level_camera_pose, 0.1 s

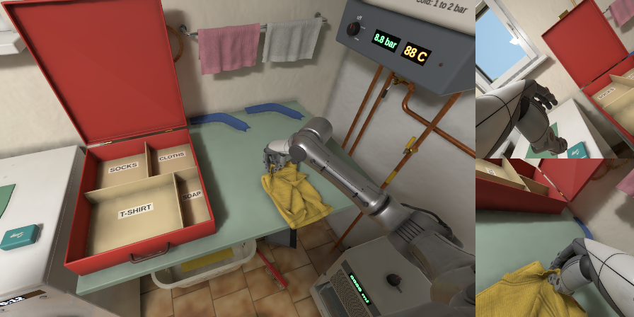R 133 602 527, 3 100 -4, -76 5 65, 0, tips 18 48 132, 25 63 135, 7 61 135, -11 56 131. L -553 396 221, -14 91 40, 29 42 -86, 70, tips 12 -8 134, 25 -94 136, 7 -94 136, -11 -94 132. Base. Head -12 46. Camera 648, 0 72 69, 100 0 0
R533651382503600496424505565000t500500500i500500500m500500500r500500500 L362599305486591540529542414070t500500500i500500500m500500500r500500500 B500500500 E500500

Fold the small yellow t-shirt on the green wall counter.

R532653383503600496424505565000t501519491i497484494m500492496r500501500 L362599305486591540529542414069
